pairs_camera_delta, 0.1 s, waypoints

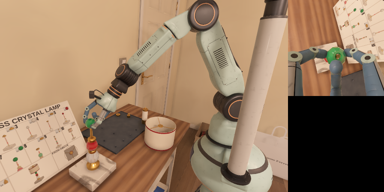R -218 117 650, -59 81 2, -33 -26 91, 34, tips 0 -28 137, 21 15 148, 18 -10 95. Base. Camera 612, 7 -93 -35

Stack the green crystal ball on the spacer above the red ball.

position x=-1 y=+19 z=+7 grip=-15 thumb thumb_x=+0 thumb_y=+4 thumb_z=-1 index index_x=-6 index_y=-7 index_z=-2 middle middle_x=+0 middle_y=+0 middle_z=+0 | base forward=+0 left=+1 turn_left=+0.0
